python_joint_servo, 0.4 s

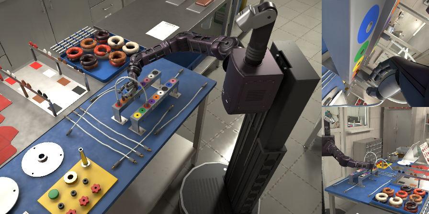R joints 52 57 -67 76 -21 55 -1, 556 -183 147, 79 57 -24, -59 81 0, 20, tips 12 23 104, 20 55 105, 6 56 105, -8 34 55, -18 33 49. Torso joints 752. Base. Camera 447 786 1077, -5 -68 -73, -100 8 0
arm.servo_j([0.913, 0.992, -1.173, 1.327, -0.364, 0.961, -0.022])
arm.gripper.move(0.020)
arm.move_thumb(0.012, 0.023, 0.104)
arm.move_index(0.020, 0.055, 0.105)
arm.move_middle(0.006, 0.056, 0.105)
arm.move_ring(-0.008, 0.034, 0.055)
arm.move_little(-0.018, 0.033, 0.049)
torso.move(0.752)
base.move(0.000, 0.000, 0.000)

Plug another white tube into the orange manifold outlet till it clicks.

arm.servo_j([0.915, 0.990, -1.175, 1.325, -0.366, 0.963, -0.020])
arm.gripper.move(0.011)
arm.move_thumb(0.012, 0.028, 0.104)
arm.move_index(0.020, 0.051, 0.105)
arm.move_middle(0.006, 0.051, 0.105)
arm.move_little(-0.017, 0.033, 0.050)
